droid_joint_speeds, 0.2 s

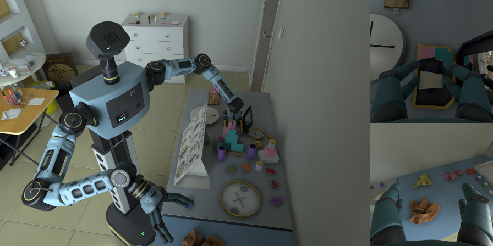R joints 51 60 -41 115 -133 64 -53, 608 -246 1177, 81 15 -57, 18 -98 0, 112, tips 19 -66 131, 19 66 131, -19 66 131, -19 -66 131. L joints 75 75 -120 74 -109 65 46, 320 632 852, -27 42 -86, 84 54 0, 44, tips 19 30 131, 19 -30 131, -19 -31 131, -19 30 131. Torso joints 798. Base. Camera 887 -521 1926, -48 57 -66, 78 62 -3

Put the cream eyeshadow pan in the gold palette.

[0.00, 0.00, 0.00, 0.00, 0.00, 0.00, 0.00, 0.00, 0.000, 0.000, 0.000, 0.000, 0.000, 0.000, 0.000, 0.000, 0.000, 0.000, 0.000, 0.000, -0.19, -0.05, -0.04, -0.06, 0.00, -0.21, 0.09, 0.60, 0.000, 0.000, 0.000, 0.000, 0.000, 0.000, 0.000, 0.000, 0.000, 0.000, 0.000, 0.000, 0.000, 0.000, 0.000, 0.00]
